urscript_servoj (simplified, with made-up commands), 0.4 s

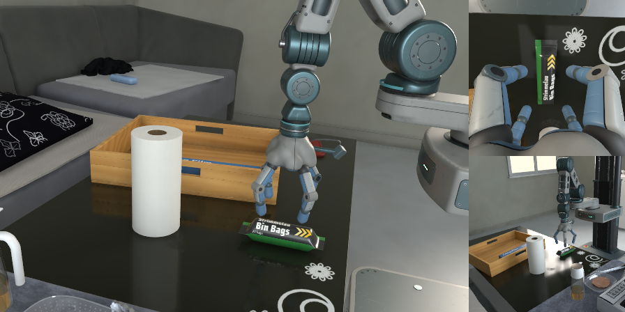R joints 4 -22 33 145 0 2 -28, 432 59 105, 0 0 -100, 69 73 0, 101, tips 0 -60 157, 60 0 157, 0 60 157, -60 0 157. Torso joints 370. Camera 331 920 525, 23 -91 -35, -96 -28 7
servoj([0.0656, -0.3906, 0.5761, 2.5347, -0.0021, 0.0310, -0.4868])
rq_move(94)
set_thumb([0.000, -0.060, 0.157])
set_index([0.060, 0.000, 0.157])
set_middle([0.000, 0.060, 0.157])
set_ring([-0.060, 0.000, 0.157])
set_torso([0.370])

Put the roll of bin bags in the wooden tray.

servoj([0.0649, -0.3892, 0.8212, 2.4453, -0.0022, -0.1243, -0.4790])
rq_move(106)
set_thumb([0.000, -0.056, 0.157])
set_index([0.054, 0.000, 0.157])
set_middle([0.000, 0.053, 0.157])
set_ring([-0.053, 0.000, 0.157])
